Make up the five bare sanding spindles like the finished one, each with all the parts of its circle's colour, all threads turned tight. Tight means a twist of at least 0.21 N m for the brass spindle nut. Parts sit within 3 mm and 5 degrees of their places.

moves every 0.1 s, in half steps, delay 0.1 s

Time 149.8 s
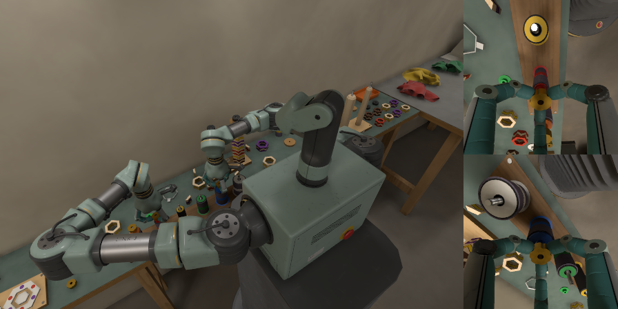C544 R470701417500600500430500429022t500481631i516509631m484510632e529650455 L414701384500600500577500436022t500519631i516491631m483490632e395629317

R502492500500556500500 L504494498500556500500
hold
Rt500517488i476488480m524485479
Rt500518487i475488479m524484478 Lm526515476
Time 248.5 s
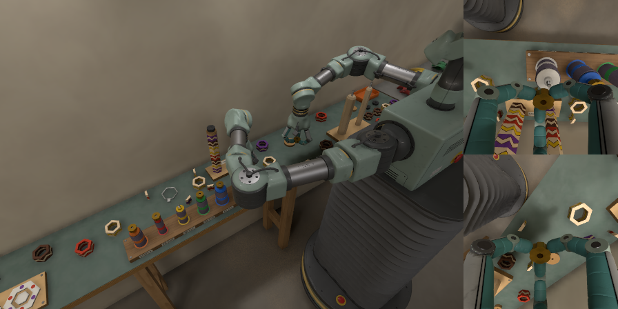C544 R553691467501600500434500575025t500479632i518508632m482509632e613621502 L493691430501600501455501411024t500522631i514492632m483488632e500633360

hold
hold
hold
B500506500
B500516500
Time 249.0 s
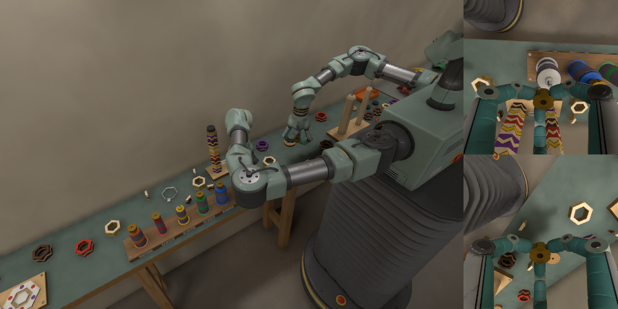C544 R553691467500600500434500575025t500479632i518508632m482509632e613620502 L493691431501600501455501411024t500522631i514492632m483488632e500633360

B500526499
R495500492 L493502493500500500500 B500535499
B500543499
B500549499
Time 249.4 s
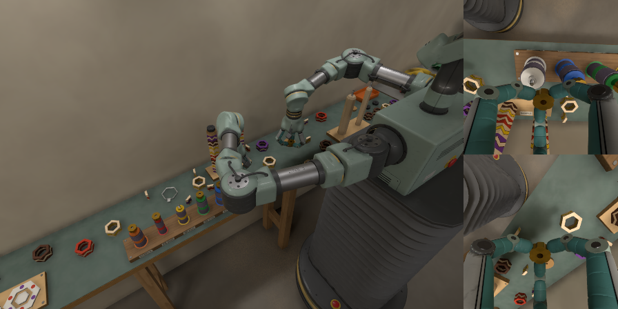C544 R544691461500600500434500575025t500479632i518508632m482509632e605621497 L484691425500600500455500411024t500522631i514491632m483488632e492633355

L502496500 B500553499
B500557499
B499558499
B499558499
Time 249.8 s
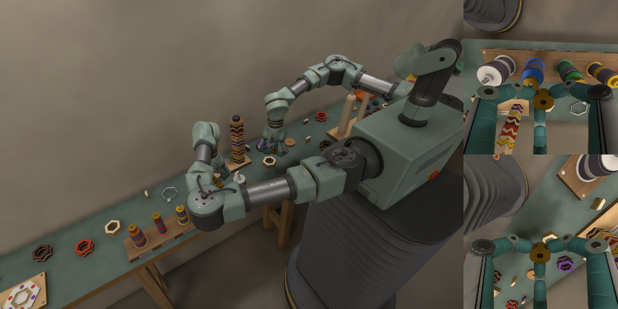C544 R524691450501600500435500576025t500479632i518508632m482509632e587621486 L464691414500600500454500411024t500522631i514491632m483488632e473633345

B500556499
B500553499
Li494503497m507507495 B500548499
B500541499
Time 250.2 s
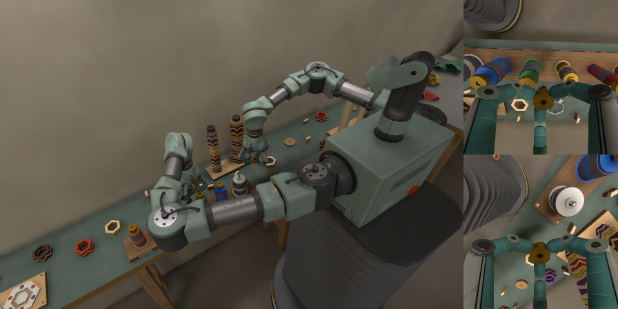C544 R504691438501600500435500576025t500479632i518508632m482509632e567621474 L444691402501600500454501411024t500522631i514491632m483488632e453633333

B500534499
B500525500
B500515500
B500506500
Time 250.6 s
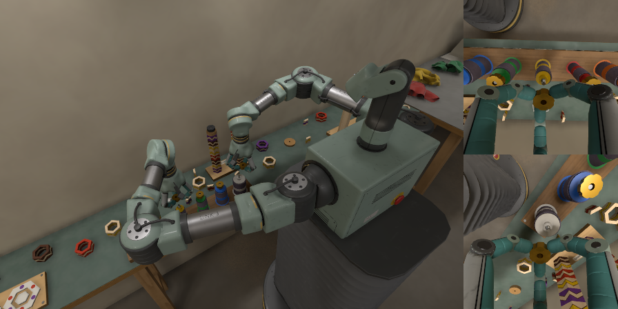C544 R493691431501600500435500576025t500479632i518508632m482509632e555620467 L433691396501600500454501411024t500522631i514491632m483489632e440633326

hold
hold
hold
hold
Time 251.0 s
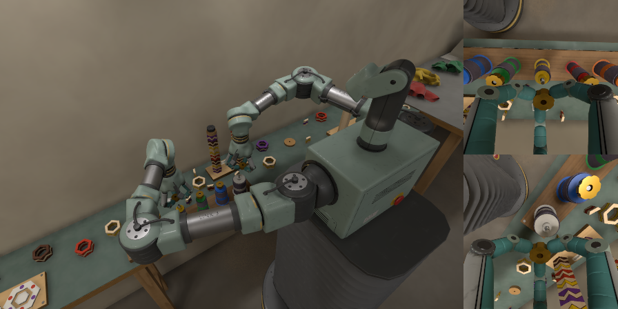C544 R494691432500600500435500576025t500479632i518508632m482509632e554620466 L433691396500600500454500411024t500522631i514491632m483489632e439633325

hold
Ri494496497m507494496
hold
hold
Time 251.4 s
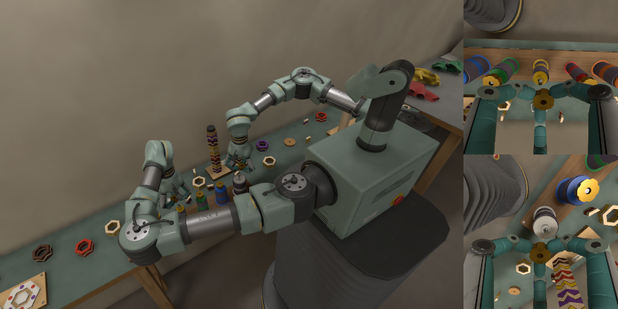C544 R493691431501600500435500576025t500479632i518508632m482508632e553621466 L432691395501600500454501411024t500522631i514491632m483489632e439633325

R497496494500480500500 L510496501500484500500
R491498489500462500500 L514496501500470500500
R484498486500446500500 L514498499500470500500
R484498486500444500500
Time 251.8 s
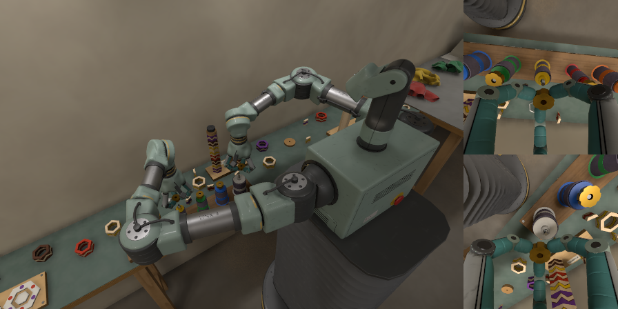C544 R492691430501600500426500567025t500479632i518509632m482508632e552620465 L434691396501600500463500407024t500522631i514491632m483489632e439633325

R491496489500458502500
hold
hold
hold
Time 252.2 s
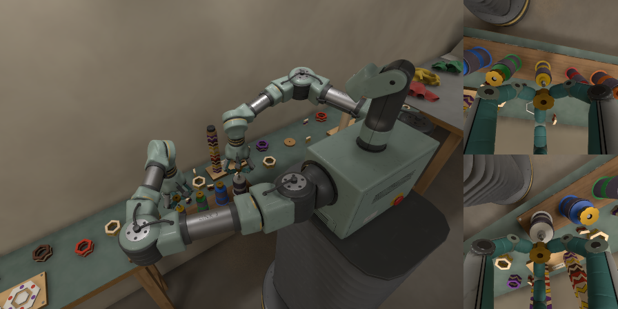C544 R490691428500600501413500549025t500479632i518509632m482508632e551619462 L434691395501600500468500405024t500522631i514491632m483489632e439633325

hold
R502498500
hold
hold
L502496498
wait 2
R502510500m508496495 L502508498i494503496
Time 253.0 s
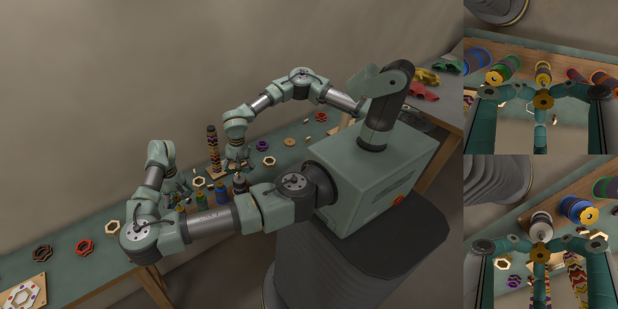C544 R490691429500600500413500549025t500479632i518509632m482508632e551619462 L434691395501600500467500405024t500522631i514491632m483489632e439633325

R500522500 L500520498
R500532500 L500530498
R502532500 L502530500
R502528502 L504528500
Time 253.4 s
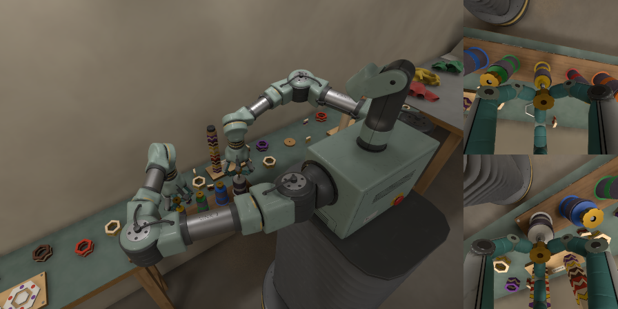C544 R489695429500600500413500549025t500479632i518509632m482509632e550621462 L434695395501600500467500405024t500522631i514491632m483489632e439634325

R504524500500500500500 L504524500
R504514500
R504506500 L502506498
hold
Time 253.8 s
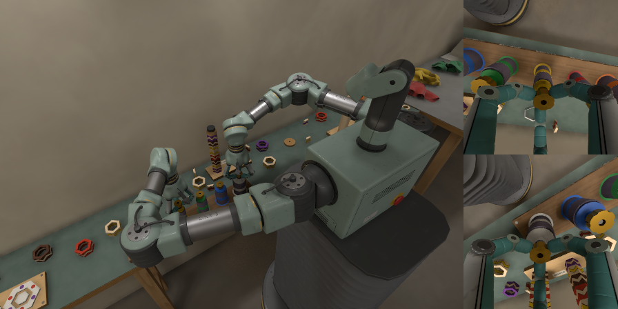C544 R489699429500600500413500549025t500479632i518509632m482509632e550624462 L434699395501600500467500405024t500522631i514491632m483489632e439635325

hold
hold
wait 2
R502498498 L504496500
hold
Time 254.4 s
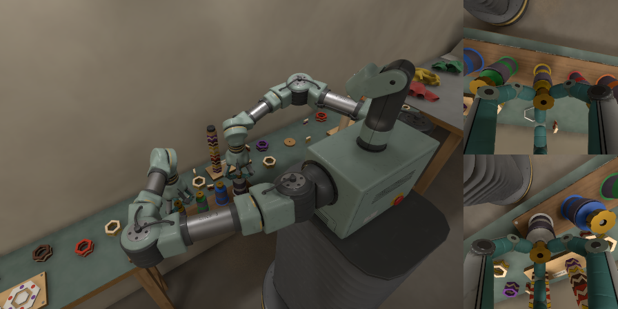C544 R489699429500600500413500549025t500479632i518508632m482509632e550625462 L434699395501600500467500405024t500522631i514491632m483489632e439636325

hold
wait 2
R504502498 L502500500
R504506498500508500500 L502504500
R504506498500548500500
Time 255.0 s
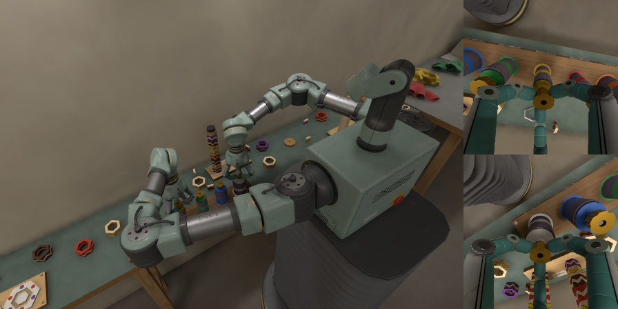C544 R489700429500600500413500549025t500479632i518508632m482509632e549625462 L434699395501600500467500405024t500522631i514491632m483489632e439636325

R504502498500592500500e498526500 Lt500495498i496503498m505504497
R504498498500626500500 Lt500498499i498501499m502502499
R504498498500640500500 Lt500501500i501500500m499500500
R504498498500644500500 Lt500502500i502499500m498499500
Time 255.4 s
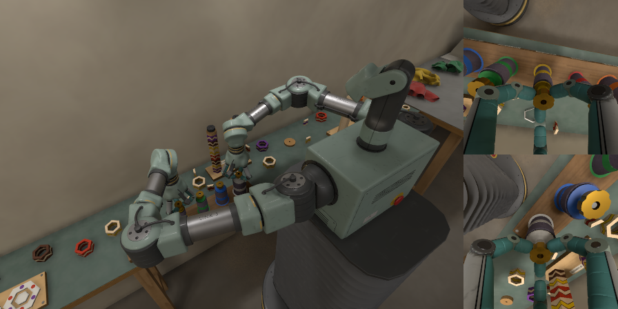C544 R489701429500600500440500580025t500479632i518508632m482509632e550628462 L434700395501600500467500405024t500523632i514491632m482489632e439636325

R502498498500646500500e500532500 Lt500503500i503498500m497499500e499502506
R502498498500646500500 L500498496t500504500i503498500m496498500
R502498498500646500500i492497496 L498498496t500494500i497502500m503503500
R502498498502644498500e502538498 L498498496m504503500
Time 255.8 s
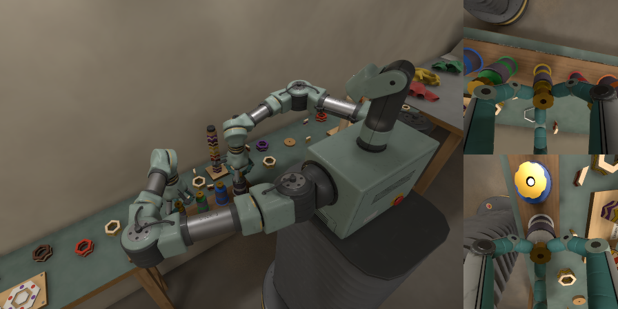C544 R489701429500600499520500598025t500479632i518508632m482509632e550632463 L433700395500600500467500405031t500526632i517490632m479487632e439636325

R502498498502644498500 Li501500500
R502498498500646498500 Lt500499500i498502499m501501499
R502498498500646500500 L502500498500502500500t500497498i494504496m505503497
R502498498500646500500 Li491506495m506504496
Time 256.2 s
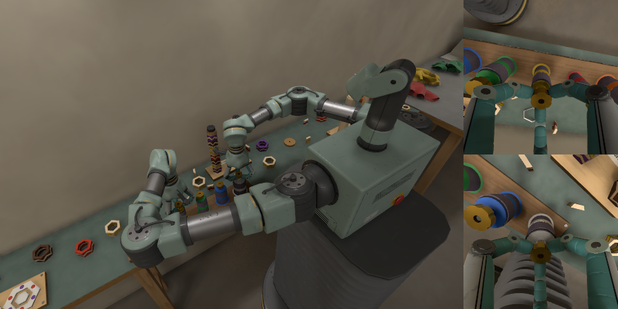C544 R489701429501600499587500550025t500479631i518509632m482509632e551638463 L433700395501600500467500405027t500522633i517489633m481488633e439636325

R502498498502644500500e501540494 L502500498500510500500t500496497i491506494m507505495
R502498498502644500500 L502498498500548500500t500495497i491506494m507505495
R502498498502644500500 L502498498500594500500t500494497i491506494m508505495
R502498498500646500500 L502496498500630500500
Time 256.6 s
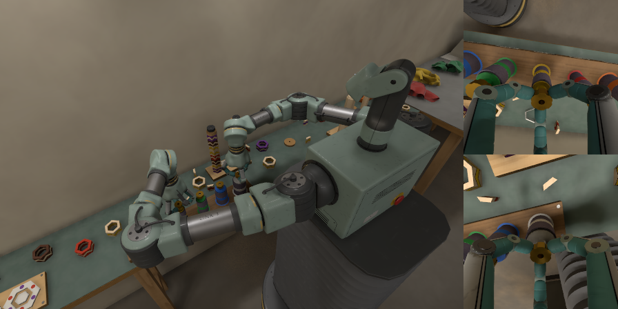C544 R489701429500600499595500468025t500479631i518509632m482509632e551645463 L433701395501600500460500408025t500521632i516490632m482489632e439636325

R502498498500646500500 L500496500500644500500
R502498498500644500500 L500496500500646500500
R502498498500640498500 L502498500502642500500
R502498500500638498500e497516490 L502498500502642500500
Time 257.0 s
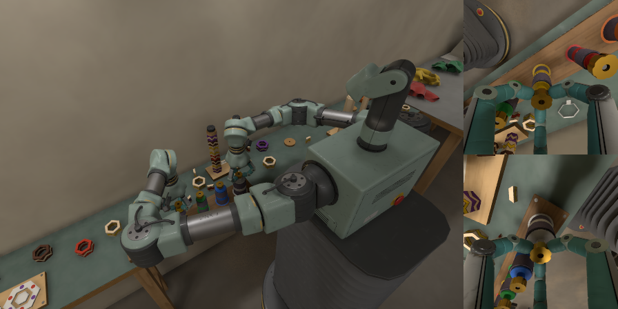C544 R489701429499600500539500408025t500479631i518509632m482509632e551650462 L433701395501600499407500463025t500521632i516490632m482489632e439635325

R502498500500638498500e498500496 L502496500502640500500
R504496500502638500500e496492498 L502496502500640500500
R504496500502638500500e498490500 L502496502500640500500
R504498498500640500500 L504496502500642500500
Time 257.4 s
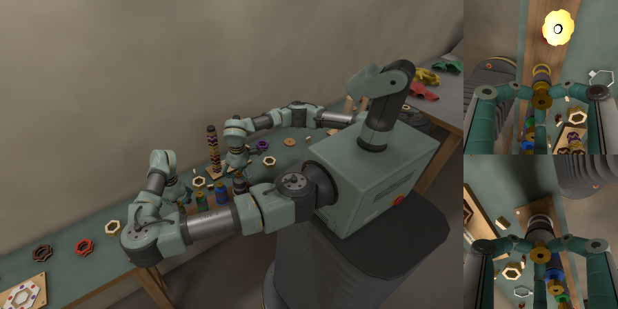C544 R489701429500600500460500408025t500479632i518509632m482509632e551652461 L433701394500600500409501542025t500521632i515490632m482489632e439635325

R504498498500640500500 L504496502502646500500
R504498498500610500500 L504496502502648500500e496492504
R504496498500566500500 L504496502500648500500
L506496501500648500500
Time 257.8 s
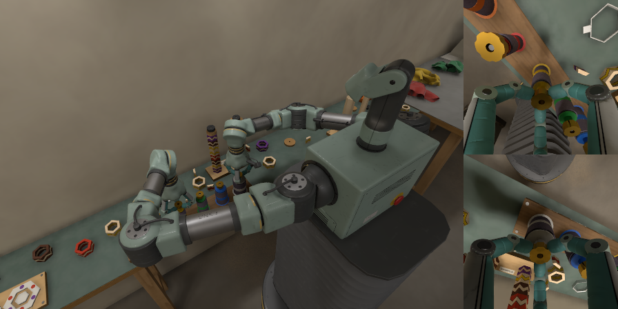C544 R489701429500600501407500463025t500479632i518509632m482509632e551654460 L432701395500600500471500596025t500521632i516490632m482489632e439634325

L506496499500648500500
L506496499500648500500
L506496499500648500500
L506496499500646500500
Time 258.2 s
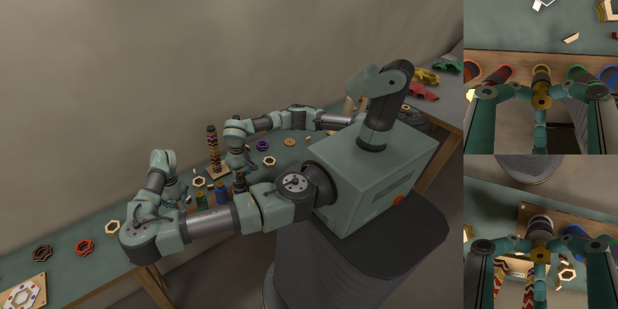C544 R489701429500600500403500475025t500479632i518509632m482509632e551655460 L432701395500600500554500584025t500521632i516490632m482489632e439633325

L506496499500646500500
Re498502496 L506496497500648500500e498490504
L506496497500648500500
L506496497500648500500
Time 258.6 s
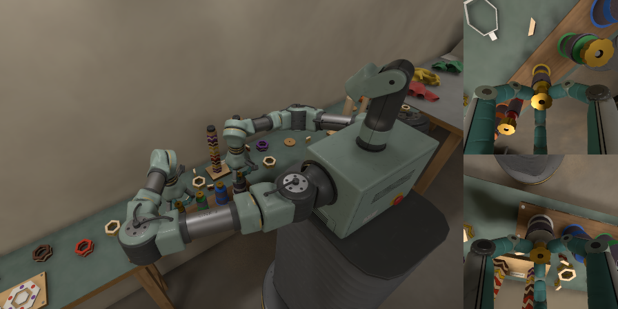C544 R489701429500600500403500474025t500479632i518509632m482509632e551655460 L432701395499600500599500514025t500521632i516490632m482489632e439632325

L506496497500646500500
L506496495500614500500
L504496496500566500500
hold
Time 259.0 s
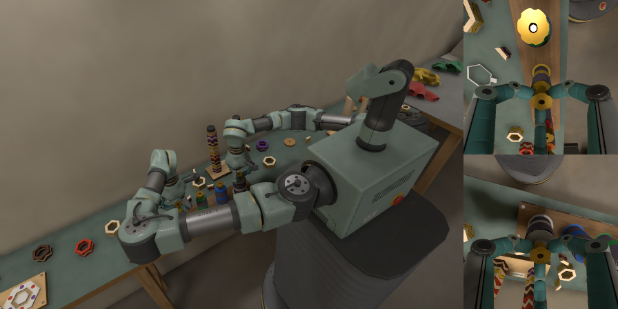C544 R489701429500600500403500474025t500479632i518509632m482509632e551655460 L433701395500600501578501437025t500521632i516490632m482489632e439631325

hold
hold
Rt500505498i493496496m507495496 Lt500495497i492506495m507504496
R504498500t500502499i497498498m503498498e498492500 Lt500498498i496503498m503502498
Rt500499500i501500500m500501500e498488502 L504498496t500501500i500500501m499500500
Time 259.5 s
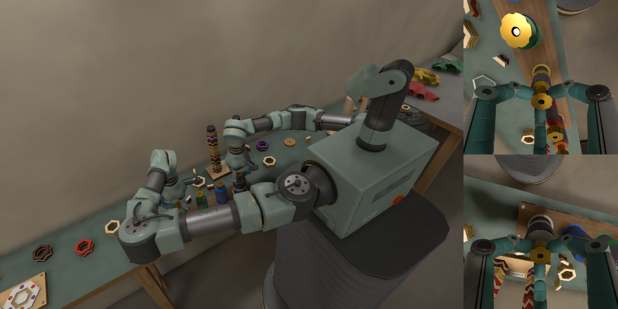C544 R489701429500600500403500474025t500479632i518509632m481509632e551655460 L433701395500600501570500428025t500521632i516490632m482489632e439631325

Rt500498500i502501500m499501500 Lt500502500i501499500m498499500
Rt500497500i502501500m498501500 Lt500503500i502499499m498499500
Rt500496500i503502500m497501500 Lt500504500i503499499m497498500
Ri503502500m497501500 Li506498499m496498500
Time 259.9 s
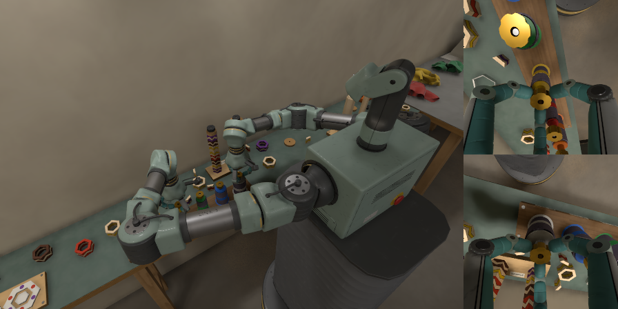C544 R489701428500600500403500474029t500477632i519510632m480510632e551654460 L433701395500600501570501429030t500523632i518488633m480487632e439631325

R502498500i503502500m498501500 Li506498500m497499500
Ri502502500m499502500 Li504499500
hold
R504498498500498500500 Lt500501500
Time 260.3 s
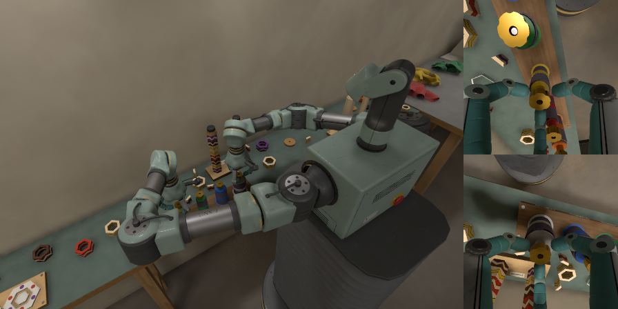C544 R489701429500600500403500474036t500474632i523512632m477512632e551654460 L433701395500600501570500429038t500526632i524486632m477486632e439631325

R504496498500464500500m500501500e496476504 L502496500500466500500i499500500
R504496498500416500500e497452512 L502496500500416500500
R502496500500374502500 L502496500500374500500
R502498500500354502500 L504496500500354500500
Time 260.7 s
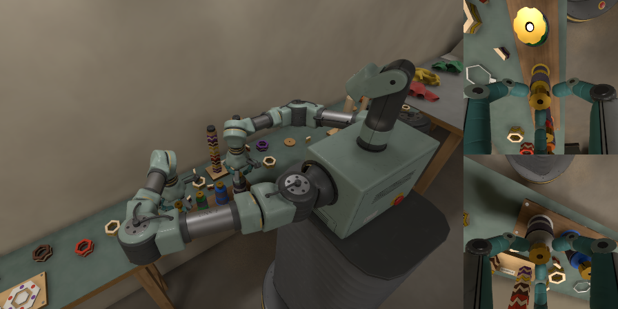C544 R489701428500600501414500449037t500474632i523513632m477513632e551651461 L433701395500600501587500450038t500527632i523486632m477486632e439631325

R502498500500350500500 L504496500500348500500
R504496500500348500500 L504496500500346500500
R504496500498348500500 L502496500498346500500
R504496500498348500500 L502498500498348500500
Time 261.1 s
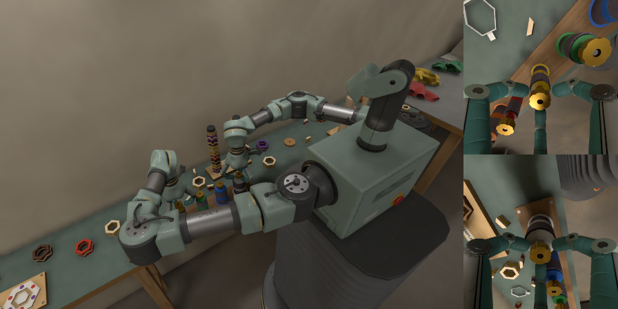C544 R489701428500600500485500401037t500474632i523513632m477513632e551642463 L433701395500600500594500535038t500527632i523486632m477486632e439632325

R502496500498350500500e496476498 L502498500500350500500e499500506
R502498500500354502500 L504496500500354502500
R502498498500356502500 L504496498500356502500
R504498500500354502500 L504496498500354500500
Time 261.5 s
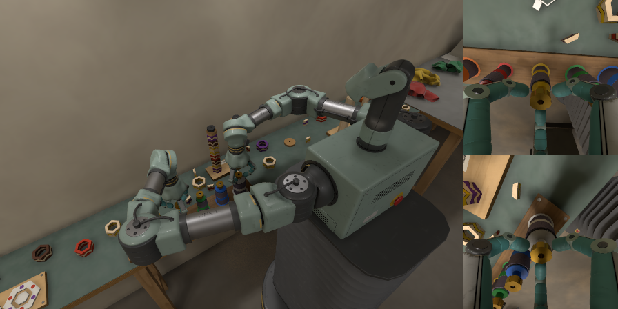C544 R489701429500600499566500425037t500474632i523513632m477513632e551637464 L433701395500600500533500594038t500527632i523486632m477486632e439633325

R504496500500350500500e493472495 L504498498500350500500
R504496500500348500500 L502496500500348500500
R504496498500346500500 L502496500498346500500
R502496500498346502500 L502496500498346500500
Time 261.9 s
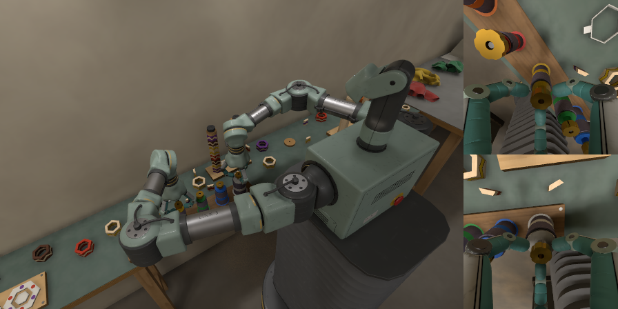C544 R489701429500600500600500502037t500474632i523513632m477513632e550632463 L433701395500600500449500586038t500527632i523486632m477486632e439634325

R502498500498346500500 L502496500500346500500
R502498500498348500500 L504498500500348502500
R504498500500348500500e493484491 L504498500500348502500e498500500
R504496500500348502500 L504496500500348500500
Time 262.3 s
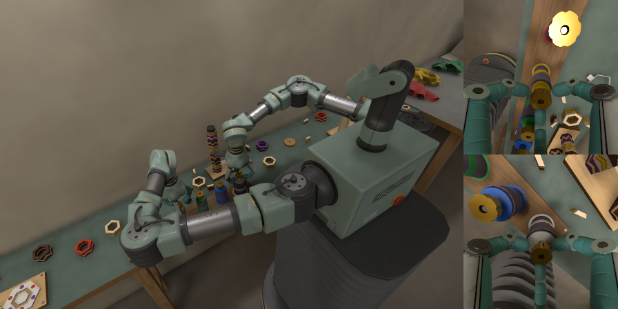C544 R489701428501600499561500579037t500474632i523513632m477513632e549627462 L433701395500600500401500514038t500527632i523486632m477486632e439635325

R504496500500346502500 L502496500500346500500
R504498498498346502500 L502496500500346500500
R504498498500346500500 L504498498498346500500
R504498498500348500500 L504496500500346500500
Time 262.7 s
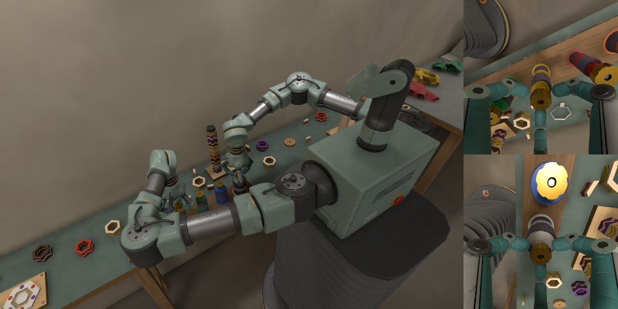C544 R489701429500600500476500597037t500474632i523513632m477513632e549623461 L433701395500600500427500431038t500527632i523486632m477486632e439635325

R502496500500348500500 L504498500500346500500
R502496500500348500500 L502496500500346500500
R502496500498374500500t500505500i496498500m504498500 L502496500500374500500t500495500i496503500m504503500
R504498500500420500500 L502496500500422500500t500495500
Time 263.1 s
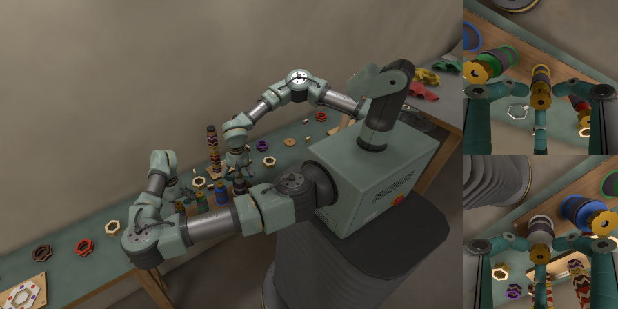C544 R489701428500600501410500543037t500474632i523513632m477513632e548620460 L433701395500600500508500400038t500527632i523486632m477486632e439637324

Ri496498500m504498500 Lt500496500
Rt500503500i496498500m504498500 Lt500497501i496502500m504502500
R504498500500500500500t500497500i496498500m501499500 Li496502500m504502500
Ri496498500m499500500 Lt500502500i499501500m500500501
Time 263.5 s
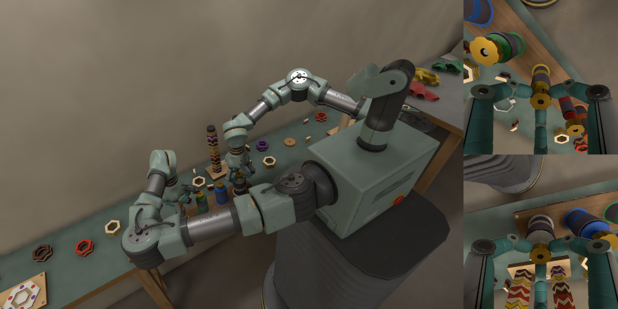C544 R489701429500600501402500520027t500478632i518510632m481511633e548619459 L433701395500600500531500405028t500522632i519489632m481489633e439637324

R502498500500528500500t500503498i495497497m506497497e500514502 L504498498500528500500t500494495i490506493m510506493
R504498500500576500500t500512494i486492489m516491489 L504498498500576500500t500486490i480511484m520512484
R504498500500620500500t500519489i478487480m524486480 L504498498500620500500t500480486i474515475m526515475e497490506
R504496500500644500500t500516491i479489483m521487483 L504494500500644500500t500482488i475515477m525514477
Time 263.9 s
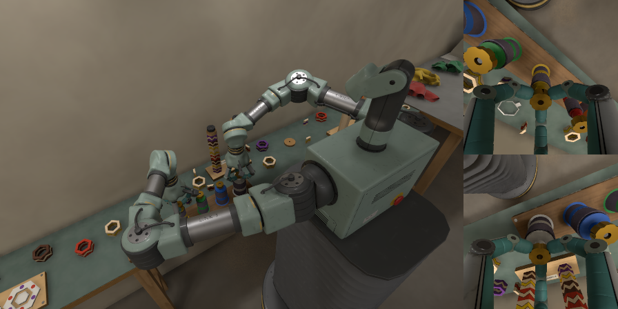C544 R489701429501600500409500543024t500479631i517508631m483511631e548620460 L433701395501600500508500400023t500520630i516490631m483491631e439637325

R504494498500650500500t500514492i480490485m519488485 L504494498500652500500t500483489i476514479m525513479
R504494498502652500500t500516490i478489482m521487482 L504494500502652500500
R504494498502654500500t500518488i476488479m524485479 L504494500502654500500
R504494498502654500500i475487478m525485478e500526504 L504494500502654500500
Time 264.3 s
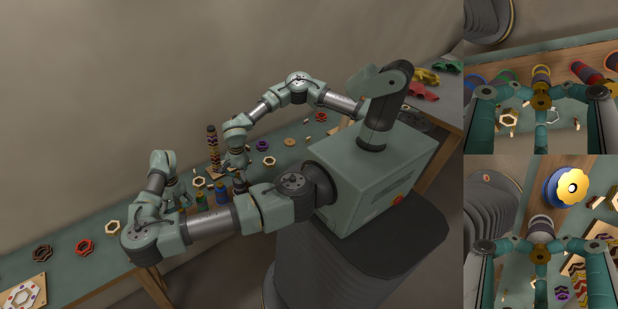C544 R489701429501600500474500597023t500480631i516508631m483511631e549622461 L433701395501600500428500430022t500519630i516490631m483491631e439636325

R504494498500654500500t500518488 L504494500500654500500
R504494498500652500500 L504494500500652500500
R504494498502652500500 L504492500500652500500
R504494498502654500500 L504492500502654500500
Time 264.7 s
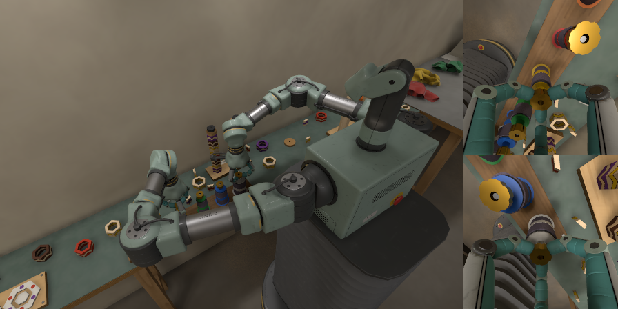C544 R489701429501600499559500580022t500481631i516509631m484511631e550627462 L433701395501600499401501512022t500519630i516490631m483491631e439635325

R504494498502654500500 L504494500502654500500
R504494498502654500500 L504494500502654500500
R504494498502652500500e498532500 L504494500500654500500e496490504
R504494496500652500500 L504492500500654500500
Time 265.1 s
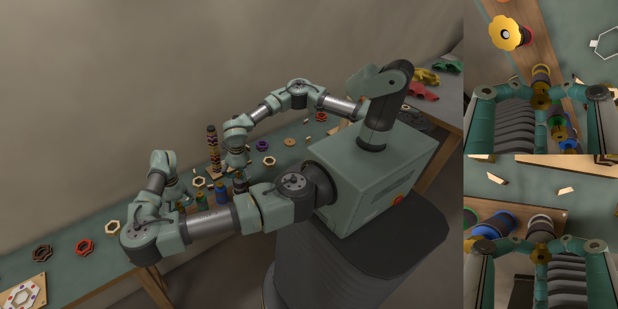C544 R489701429500600499600500504022t500481631i517509631m484511631e550630463 L433701395500600500447500585022t500519630i516490631m483491631e439634325

R504494498500652500500 L504492500500652500500
R502494498500654500500 L504492500500652500500
R502494498502654500500 L504494500500652500500
R502494498502654500500i474488478m524484478 L504494500500654500500
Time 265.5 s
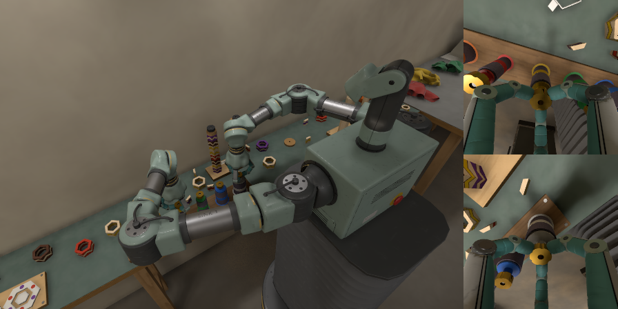C544 R489701429500600499566500425022t500481631i517509631m484511631e551636464 L433701395500600500533500594023t500519631i516490631m483490631e439633325

R502494498500652500500e497540492 L504492500500654500500
R502494498500652500500 L504492500500654500500
R502494498500654500500 L504492500500654500500
R502494498500654500500 L504492498502654500500
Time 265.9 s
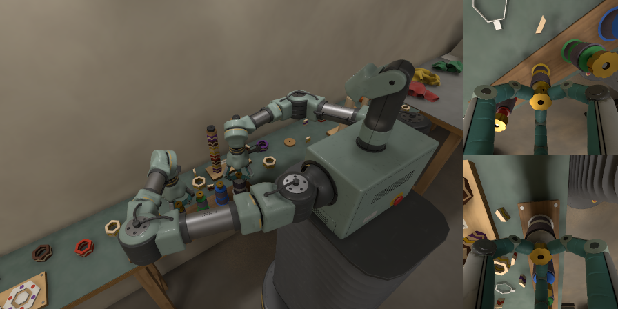C544 R489701429499600500482500402022t500481631i516509631m484511631e551642464 L433701395500600500594500533023t500519630i516490631m483490631e439633325

R502494498500654500500 L504492498502654500500e498490504
R502494498500652500500e496540484 L504492498500652500500e498488504
R502492498500626500500 L504492498500626500500
R502494498500578500500 L504494500500578500500
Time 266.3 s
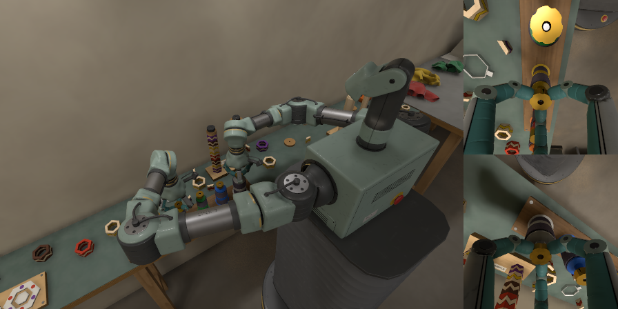C544 R489701429500600500412500452022t500481631i516509631m484511631e552648462 L433701395500600500585500447023t500519631i516490631m483490631e439631325

R502492500500534500500
Rt500515489i478490483m521486482 L504492500500510502500
Rt500514490i479491484m520487483
Rt500516488i476489481m522486480
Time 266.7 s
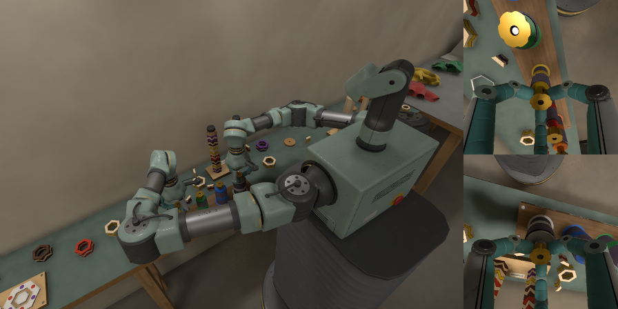C544 R489701428500600500403500474023t500481631i516509631m483510631e551651461 L433701395500600500570500429023t500519631i516490631m483490631e439631325

R502494500t500514491i480491486m519488485 Lt500487491i481512485m520510485
Rt500505497i492496496m507496496 L504494498t500495497i492505496m508504496
R502496500500492500500t500499500i501500500m500500501 L504494498500492500500t500501500i500500501m500500501
R502496500500450500500t500498500i501501500m499501500 L504496498500450500500t500502500i501499500m499500500
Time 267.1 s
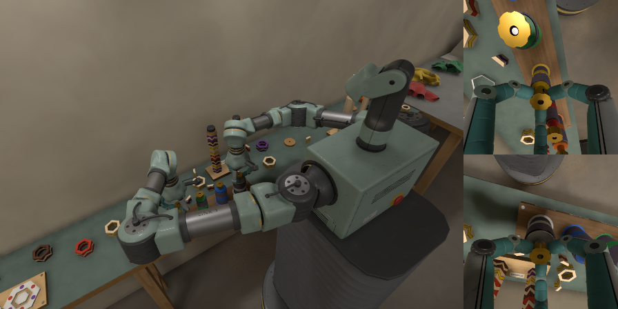C544 R489701428500600500403500474024t500479631i517509632m483510632e551651461 L433701395500600501570501429024t500520631i517490632m483490632e439631325

R504498500500402500500t500497499i502501499m498501499 L504498498500402500500t500503500i502499499m498499499
R504498500500366502500t500497499i503502499m497502499 L502498500500366500500t500504500i502498499m497499499
R504498500500352502500t500495501i505503500m495503500 L502498498500352500500t500505500i504497499m496498499
R504498500500348502500t500497501i505503500e496466504 L502496500500348500500t500504501i505497500m496498500
